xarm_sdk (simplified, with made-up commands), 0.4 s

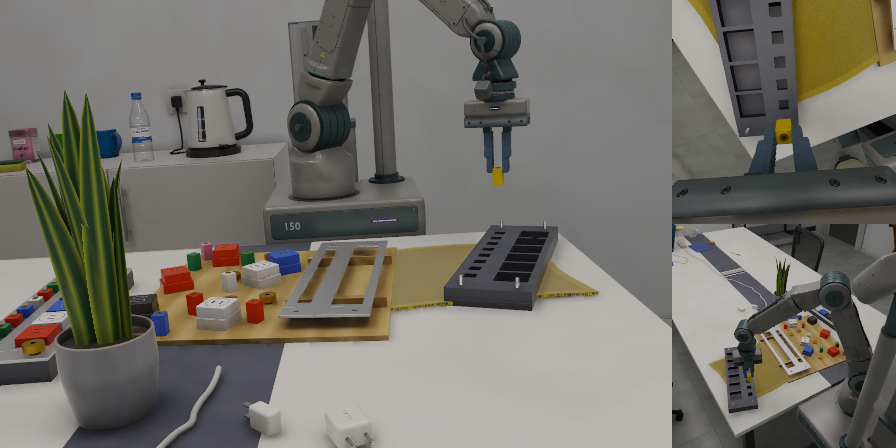R 355 340 156, -1 0 -100, -35 -94 0, 17. Base. Camera 1643 87 355, -97 -4 -22, -3 100 -7
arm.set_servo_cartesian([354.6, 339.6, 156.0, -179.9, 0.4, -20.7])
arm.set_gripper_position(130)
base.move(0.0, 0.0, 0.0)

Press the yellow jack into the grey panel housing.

arm.set_servo_cartesian([355.2, 339.9, 99.1, -180.0, 0.4, -20.7])
arm.set_gripper_position(0)
base.move(-0.2, 0.0, 0.0)
